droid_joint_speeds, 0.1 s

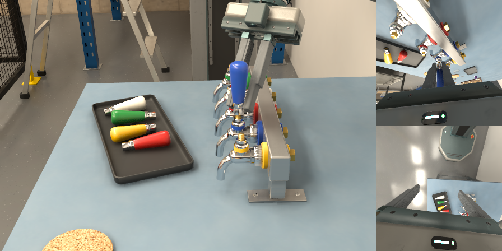R joints 118 45 -90 118 -63 98 -106, 479 -211 360, 0 0 -100, 0 100 0, 128. L joints 65 20 -59 80 44 -70 26, 845 70 116, 59 -24 -77, 40 92 2, 18. Torso joints 738. Camera 1564 73 471, -87 -11 -48, -11 99 -4

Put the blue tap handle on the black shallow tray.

[0.00, 0.00, 0.00, 0.00, 0.00, 0.00, 0.00, 0.00, 0.01, -0.51, -0.03, -0.25, -0.93, -0.84, 1.46, 0.95, 0.000]
